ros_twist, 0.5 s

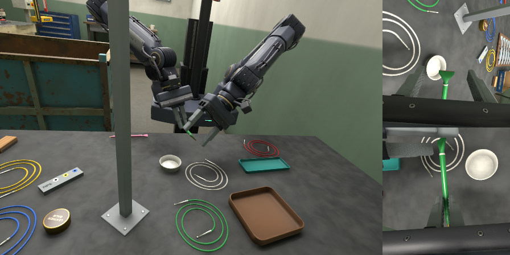R 468 -107 113, 34 36 -87, 25 -93 -29, 8. L 558 -76 127, 34 -63 -70, 6 -73 68, 70. Camera 1070 -187 428, -87 16 -47, 11 99 13

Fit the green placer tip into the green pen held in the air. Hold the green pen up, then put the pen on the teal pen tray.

right_twist: {linear: {x: 0.026, y: 0.093, z: -0.001}, angular: {x: -0.17, y: -0.05, z: 0.48}}
right_gripper: {position: 0.000}
left_twist: {linear: {x: 0.061, y: 0.182, z: 0.059}, angular: {x: 0.26, y: 0.02, z: 0.12}}
left_gripper: {position: 0.070}
